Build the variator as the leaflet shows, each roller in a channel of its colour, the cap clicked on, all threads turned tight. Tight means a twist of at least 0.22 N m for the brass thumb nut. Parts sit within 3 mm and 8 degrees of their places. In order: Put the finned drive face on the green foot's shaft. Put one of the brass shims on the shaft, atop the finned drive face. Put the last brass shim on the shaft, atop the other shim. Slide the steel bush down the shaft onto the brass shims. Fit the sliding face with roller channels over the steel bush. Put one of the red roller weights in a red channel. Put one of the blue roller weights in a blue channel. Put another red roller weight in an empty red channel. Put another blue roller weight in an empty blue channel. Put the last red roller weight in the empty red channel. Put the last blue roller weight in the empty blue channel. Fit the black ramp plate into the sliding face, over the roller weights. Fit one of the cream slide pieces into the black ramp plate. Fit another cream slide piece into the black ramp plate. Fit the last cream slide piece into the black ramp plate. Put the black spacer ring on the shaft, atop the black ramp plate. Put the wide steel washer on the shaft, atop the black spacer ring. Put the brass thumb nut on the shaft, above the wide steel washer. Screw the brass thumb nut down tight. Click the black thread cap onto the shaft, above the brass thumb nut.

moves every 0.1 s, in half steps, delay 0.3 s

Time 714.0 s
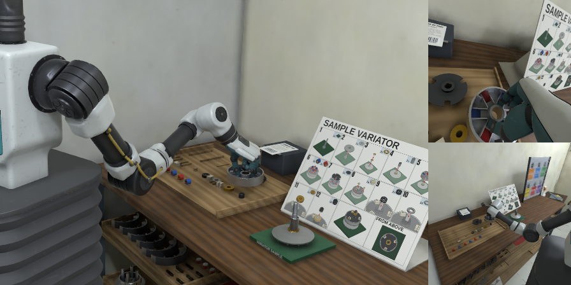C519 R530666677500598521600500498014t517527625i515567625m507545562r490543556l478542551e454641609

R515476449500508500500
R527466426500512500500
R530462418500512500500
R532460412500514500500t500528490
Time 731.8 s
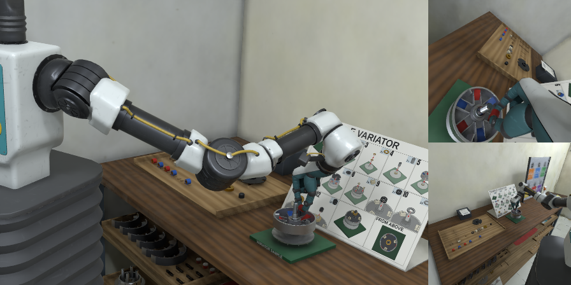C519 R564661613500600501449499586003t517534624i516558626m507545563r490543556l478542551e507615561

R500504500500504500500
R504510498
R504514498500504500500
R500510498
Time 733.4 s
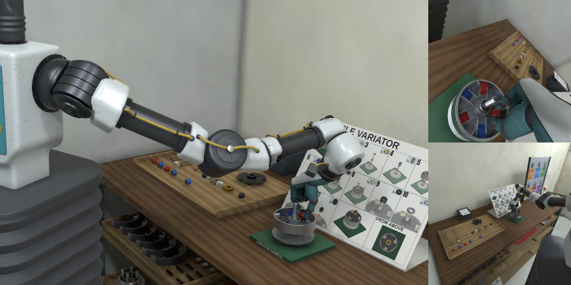C519 R564667614503600502431500572003t515534624i516558626m507545563r490543556l478542551e507613574

hold
hold
hold
hold
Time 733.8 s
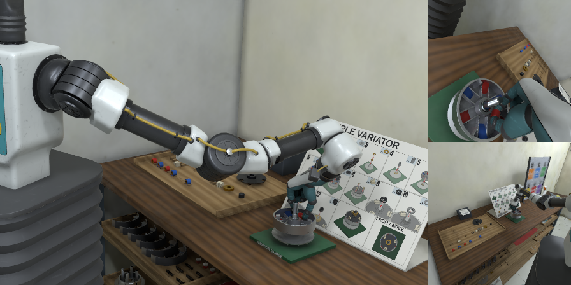C519 R563668614507600507423501564003t515534624i516558626m507545563r490543556l478542551e507615572

hold
R494494498
hold
hold
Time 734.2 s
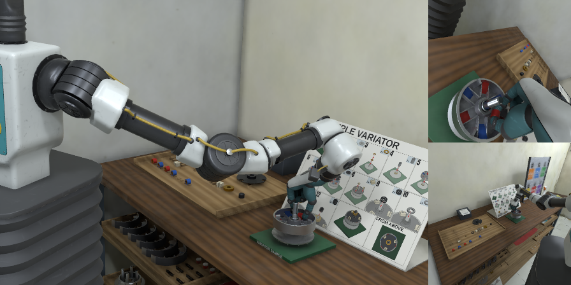C519 R563668614507600507423501564003t515534624i516558626m507545563r490543556l478542551e507615572

hold
Rt501508498i502491497
Rt500503499i500497499
Rt500499500i500501500
Rt500497500i499503500
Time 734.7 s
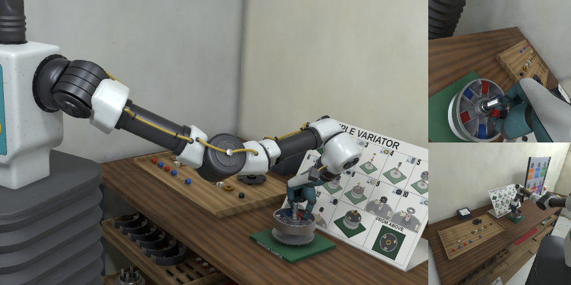C519 R563667614507600507423501564003t515534624i516558626m507545563r490543556l478542551e507615571

Rt500496500i500504500
hold
Rt500499500i499504500m500500502r500499502l500499501
Rt500501500i499503500m500498504r500498503l500498504
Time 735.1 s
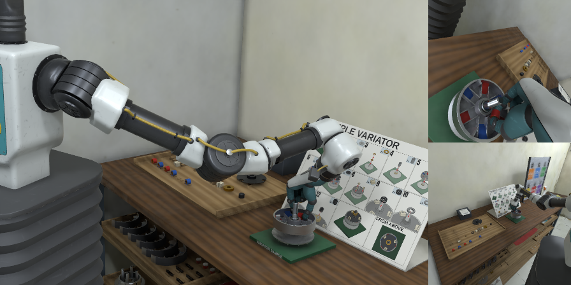C519 R563667614507600507423501564006t515532624i516559626m507545563r490543556l478542551e507615571

Rr500498503
Ri500502500m500499503r500500502l501499502
Rr500500502l501500501
Rr500500501
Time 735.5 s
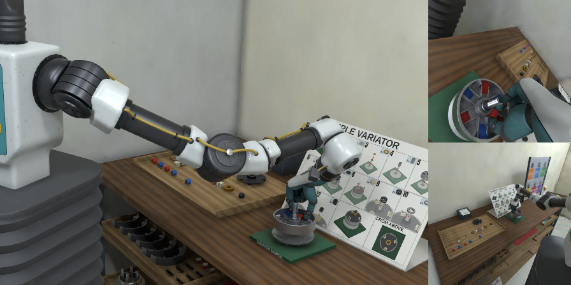C519 R563667614507600507423501564009t515530624i515564626m507544566r490542558l478540553e507615571

hold
hold
R494468498
R492440501502504500500i500499500
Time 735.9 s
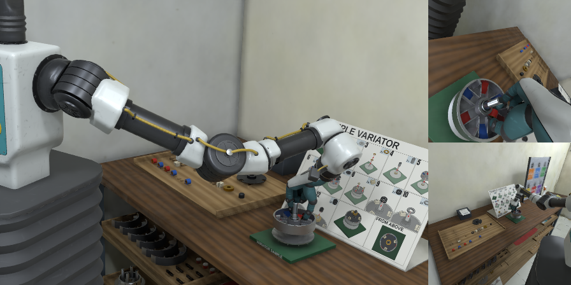C519 R563667614507600507423501564009t515530624i515565626m507544568r490541560l479540555e507615571

R483428509502522502500m500500502r500500502l500500501
R470440522502542504500t500497501i500502500l500499502
R458466533504560506500m500500502l501499503
R451490543506572506500m500500502r500500502
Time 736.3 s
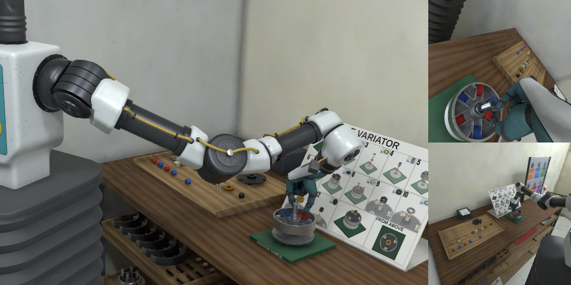C519 R563661615507599507425500566009t515530624i515565626m507544568r490541561l479540555e507614569

R447506549508578507500t500498500m500500502r500500502l500500502
R445510550508580507500m500500502r500500502
R447512549508576505500m499500502l500500502
R449512549510574505500m499500502r500499501
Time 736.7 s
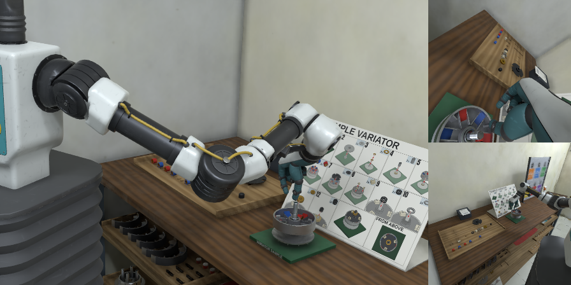C519 R554656622506600506464497593013t515527625i515567626m507544571r490541564l479539558e504615544

R451512547510570503500m500500502r500499501
R453512545510570501500m500500502r500499501
R453510543508570499500
R455510543508568499500
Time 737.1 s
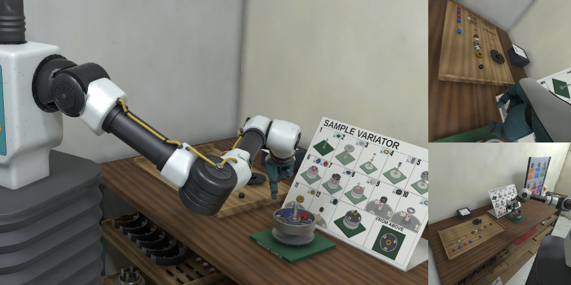C519 R545658630506600507508492599014t515526625i515567626m506543573r490541565l479539560e500616536

R457510543508566499500
R457512543506566498500
R455512541504568498500
R453514543504570496500
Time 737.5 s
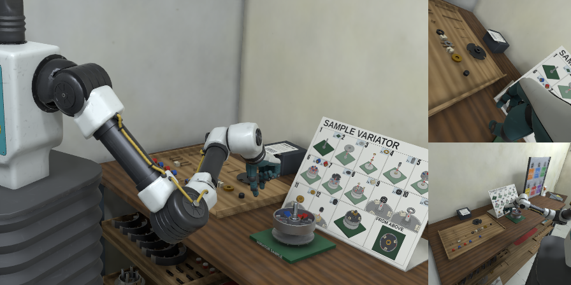C519 R537661639510599510552487585014t515526625i515567626m506543574r490540566l479539560e486637543

R451514545504572496500
R453512543502566496500
R462510536500554496500
R474506524500534496500
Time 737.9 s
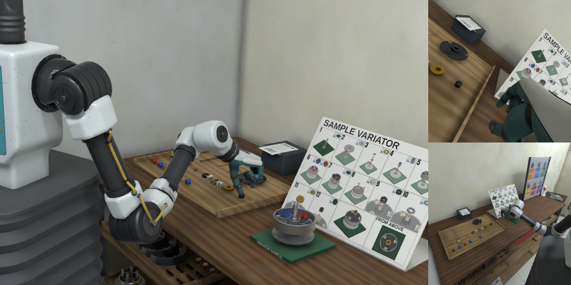C519 R528664646515598509584482552014t515526625i515567626m506543574r490540566l479539560e461655569

hold
hold
hold
hold
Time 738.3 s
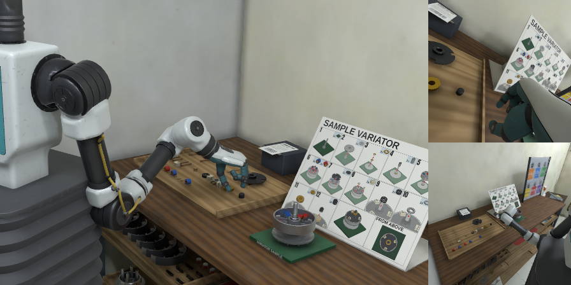C519 R522665653520598505595480522014t515526625i515567626m506543574r490540566l479539560e442656589

hold
hold
R498498502
hold
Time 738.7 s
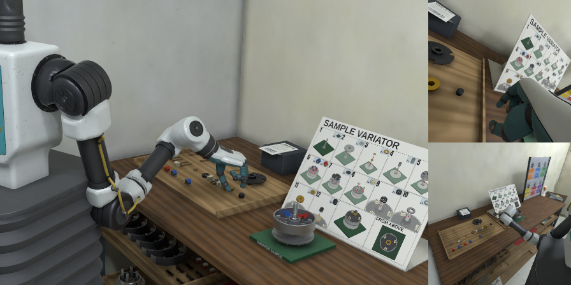C519 R522666652520598505595480522014t515526625i515567626m506543574r490540566l479539560e442656589

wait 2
B500500501
B500500510
B500500525
B500500542
B500500555
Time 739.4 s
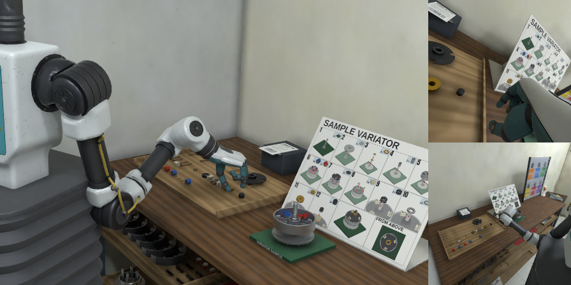C519 R522666653520598505595480522014t515526625i515567626m506543574r490540566l479539560e442656589

B500500564
B500500569
B500500568
B500500562
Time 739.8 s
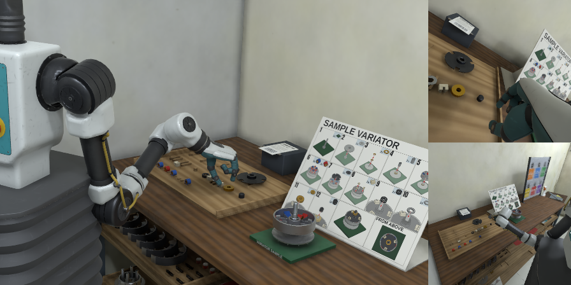C519 R514666667519598507592480533014t515526625i515567626m506543574r490540566l479539560e441656594

B500500553
B500500539
B500500523
hold
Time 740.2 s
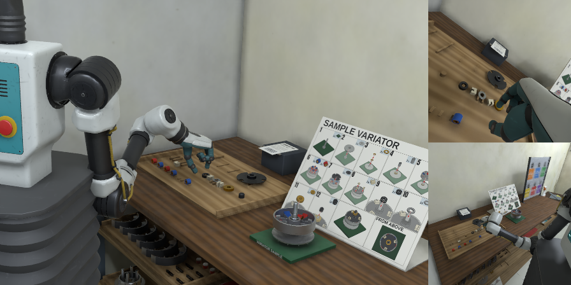C519 R495666689517598510584480550014t515526625i515567626m506543574r490540566l479539560e438656604

hold
hold
hold
hold
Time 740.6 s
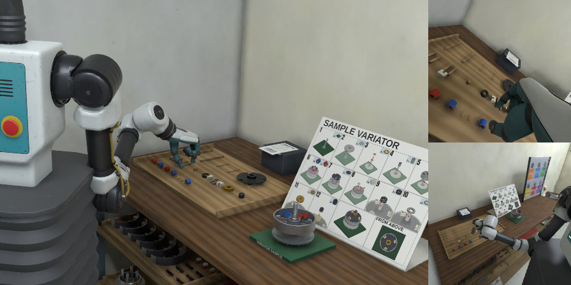C519 R486666697517598512580480557014t515526625i515567626m506543574r490540566l479539560e437656608

R500512498
R502524498500502500500
R502520498
hold
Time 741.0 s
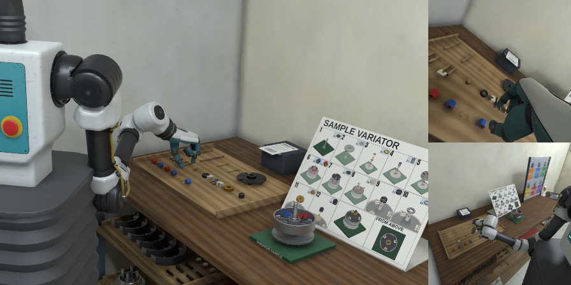C519 R487666697517598512580480556014t515526625i515567626m506543574r490540566l479539560e437656607

hold
hold
R498516500500498500500
R498536500
R498548500
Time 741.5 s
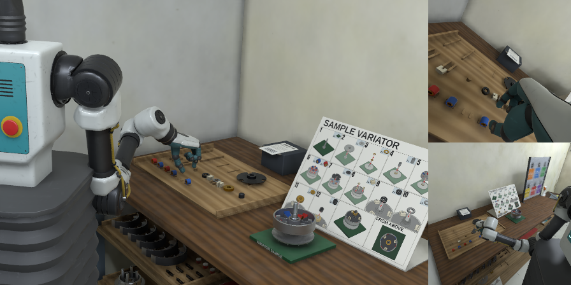C519 R487669697517598512581480556014t515526625i515567626m506543574r490540566l479539560e437656606

R498544500t500506500i500494500
R498530498
R498516498i500494500
Rt500505500i501493500
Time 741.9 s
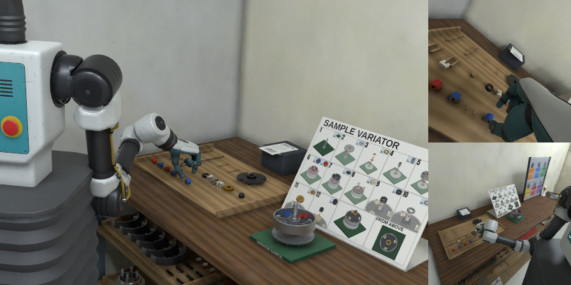C519 R487675697516598511580480557014t515526625i515567626m506543574r490540566l479539560e437657604

Rt500505500i501494500
Rt500505500i500497500
Rt500504499i500494498m500500499l500500499
Rt501508497i502490496m500500497r500501498l500500498
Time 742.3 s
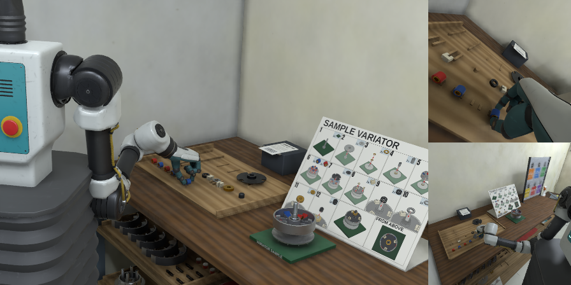C519 R487680697516598512580480556004t515533625i516560626m506543574r490540566l479539560e437657603

Rt501511496i502486495r500500497l501500497
Rt501512496i502488496m500500497r500500497
Rm500500497r500500497l501501497
Ri502489496m500500497r500500497
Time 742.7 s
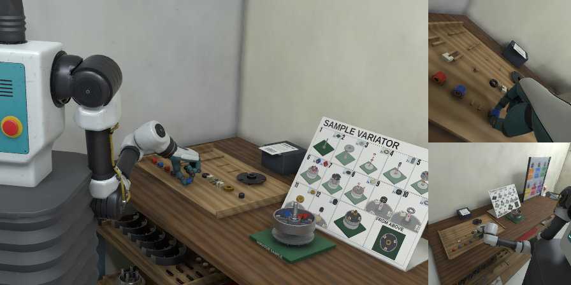C519 R487680697516598512580480556003t515533625i516558626m506544573r490540565l479539559e437657603

Rm500500497r500500497l500500498
Rm500500497r500500497l500500498
hold
Rm500500497r500501497l500501498
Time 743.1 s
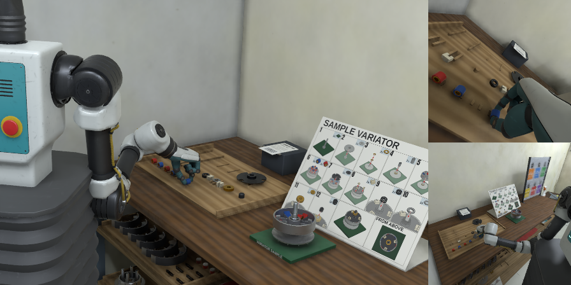C519 R487680697516598512580480556002t515533625i516557626m506544569r490540561l479540555e437657603

hold
Rm500500497l500501498
R500486500500498500500m500501498r499501499
R502466500500494500500
R518446501498482502500
R538438503496464506500t502512496m500500499r500502499l500501500
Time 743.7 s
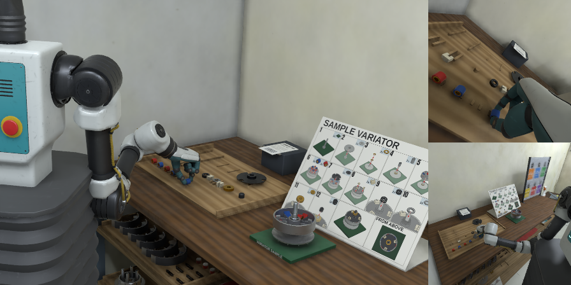C519 R487680697516598512580480557002t515533625i516557625m506544564r491541557l479541552e438657603

R556440506494448506500
R562442506492438505500
R564444506492434505500
R562444508492434505500
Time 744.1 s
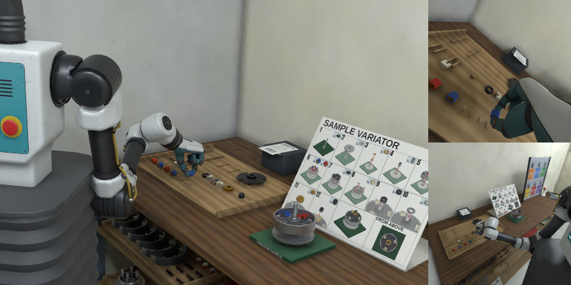C519 R491672697513598512573482566003t515533625i516557625m506545563r490542556l478541551e445657603

R562446508490434505500
R562444508490434505500
R562444506490436503500
R562446506490438501500
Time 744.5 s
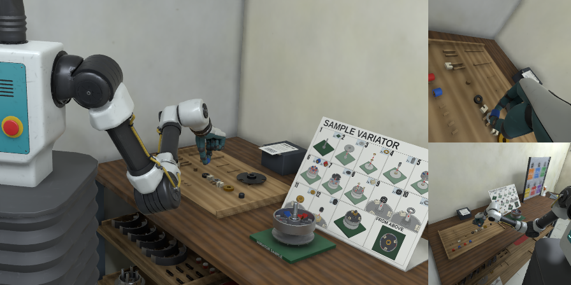C519 R505661699504599509534490594003t515533624i516557625m506545563r490543556l478542551e481645600

R556452508492444501500
R542462507494456502500
R526474504496470500500
hold
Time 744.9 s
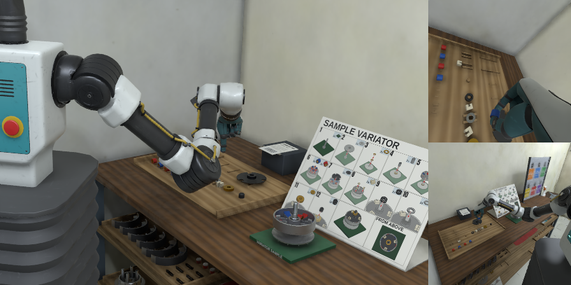C519 R516652700501600503496497600003t515533624i516557625m506545563r490543556l478542551e495632604

R500492498
hold
hold
hold
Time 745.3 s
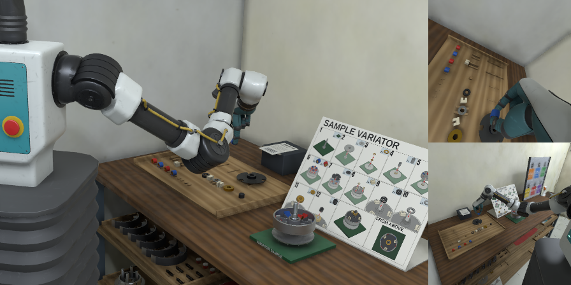C519 R522647701500600500473500596003t515533624i516557625m506545563r490543556l478542551e498625611

B500500493
B500500481
Ri501490497 B500500467
B500500455
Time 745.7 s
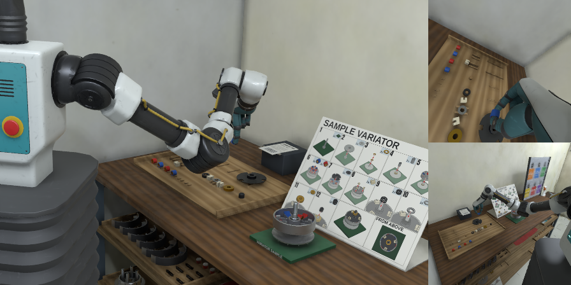C519 R522647701500600500474500596003t515533624i516557625m506545563r490543556l478542551e498625611

B500500444
B500500435
B500500428
B500500425
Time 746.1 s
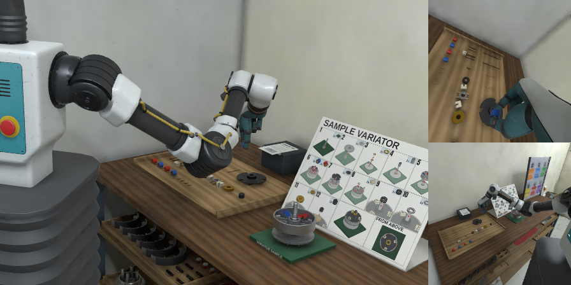C519 R534647686500600500485500599003t515534624i516558626m506545563r490543556l478542551e501625596

B500500424
B500500425
B500500430
B500500437
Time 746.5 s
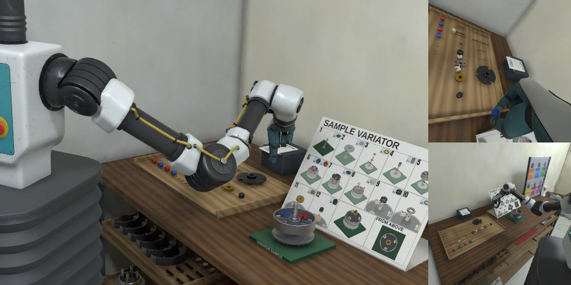C519 R553647654500600500506500600003t515534624i516558626m506545563r490543556l478542551e501625572

B500500446
B500500457
B500500469
B500500483
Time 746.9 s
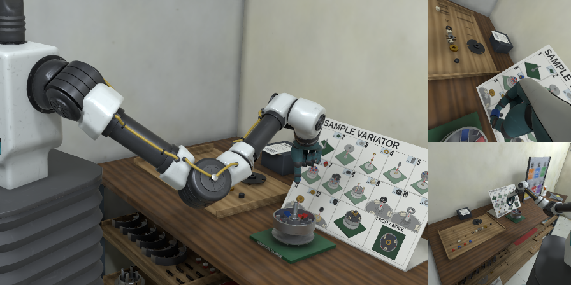C519 R563647620500600500526500597003t515534624i516558626m506545563r490543556l478542551e497625552

hold
hold
hold
hold
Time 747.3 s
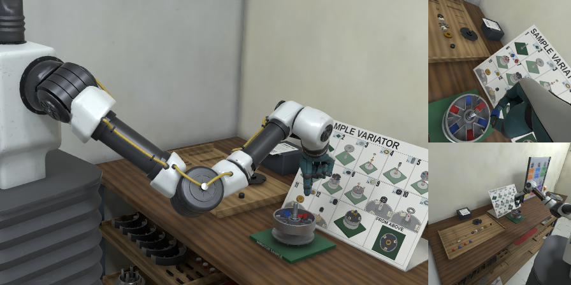C519 R566647607500600500533500594003t515534624i516558626m506545563r490543556l478542551e495625546

hold
R496524500
R496554500
R494574500
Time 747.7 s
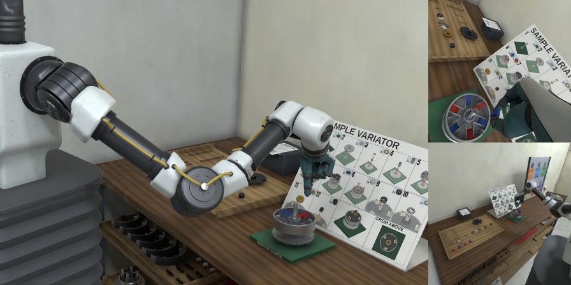C519 R566647607500600500533500594003t515534624i516558626m506545563r490543556l478542551e495625546

R494566500
R496542500
hold
hold
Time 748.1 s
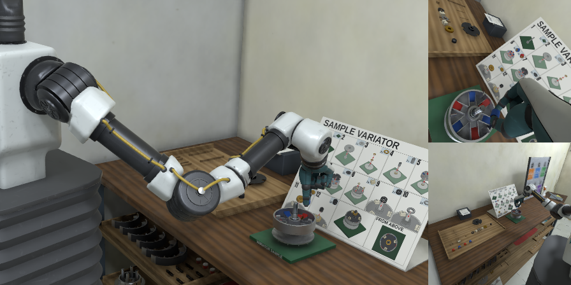C519 R565658607500600500533500594003t515534624i516558626m506545562r490543556l478542551e492629546

R496496500
R496496500
R496500500
R496506500
R496510500
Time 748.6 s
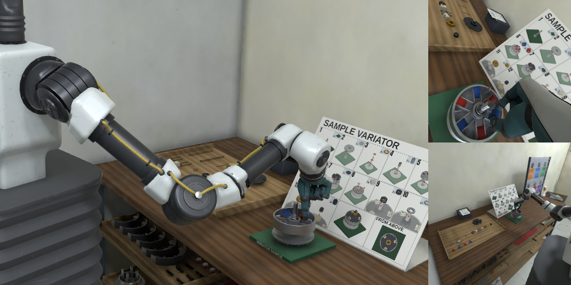C519 R565662607500600500533500594003t515534624i516558626m506545562r490543556l478542551e491630546

R498512500
R498510500
R496508502
R496506502500498500500
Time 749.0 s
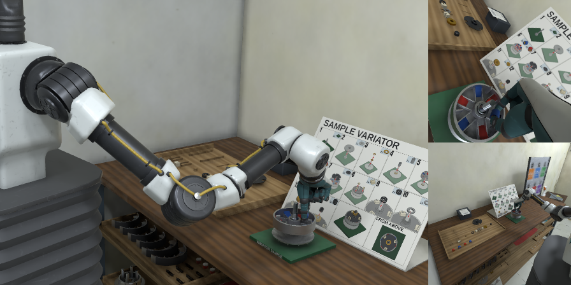C519 R565664607500600500533500594003t515534624i516558626m506545562r490543556l478542551e490630546

R498504502500494500500
R498502502500486500500
R498500506500478500500
R497500508500468498500
